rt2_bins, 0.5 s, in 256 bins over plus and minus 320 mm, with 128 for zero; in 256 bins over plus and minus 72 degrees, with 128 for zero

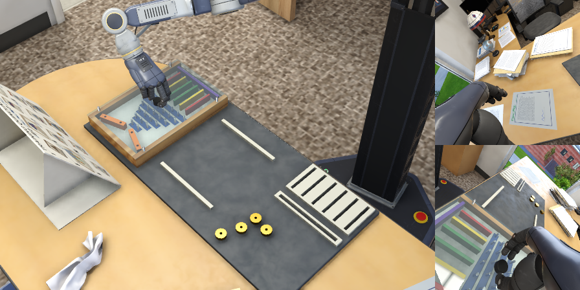R 377 -529 85, 1 1 -100, 19 98 1, 32, tips 15 23 124, 23 70 125, 6 70 125, -10 42 58, -22 40 53. L 371 333 413, 0 0 -100, -100 0 0, 96, tips 15 12 123, 21 -106 124, 4 -106 125, -13 -107 122, -28 -104 102. Base. Camera 1179 297 1189, -52 -40 -76, -58 82 -4

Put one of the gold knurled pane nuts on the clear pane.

0 145 156 134 128 128 121 159 128 127 128 128 129 128 128 129 128 128 128 130 128 128 130 128 128 128 128 128 128 0 128 128 128 128 128 128 128 128 128 128 128 128 128 128 128 128 128 128
